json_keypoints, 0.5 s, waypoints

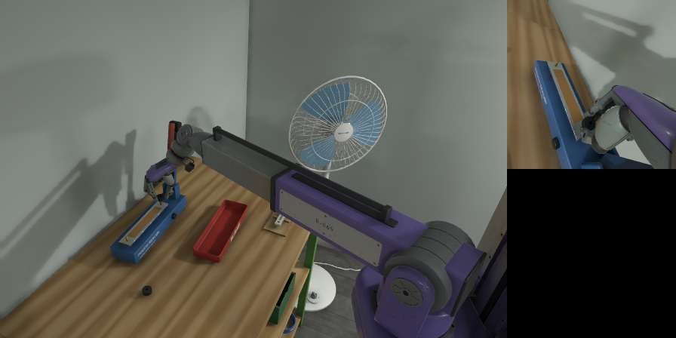R 714 -449 100, 0 0 -100, 96 29 0, 17, tips 15 31 122, 24 62 123, 6 64 123, -8 29 64, -17 31 56. Base. Camera 385 493 860, 3 -83 -56, -100 -6 4
{"arm": {"points": [713.7, -448.7, 220.4, 695.7, -454.2, 100.4, 731.6, -443.3, 100.4], "thumb": [15.0, 30.7, 121.6], "index": [24.1, 62.5, 122.7], "middle": [6.4, 63.8, 122.6], "ring": [-7.5, 28.6, 63.8], "little": [-16.9, 30.9, 56.2]}, "base": [0.0, 0.0, 0.000]}

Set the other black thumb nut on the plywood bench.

{"arm": {"points": [684.4, -346.1, 224.5, 673.1, -346.8, 104.5, 695.3, -345.7, 104.5], "thumb": [17.0, 50.7, 114.1], "index": [22.1, 52.0, 120.3], "middle": [5.8, 53.3, 118.1], "ring": [-7.7, 28.6, 62.8], "little": [-16.8, 31.2, 57.3]}, "base": [-0.1, 0.1, 0.000]}
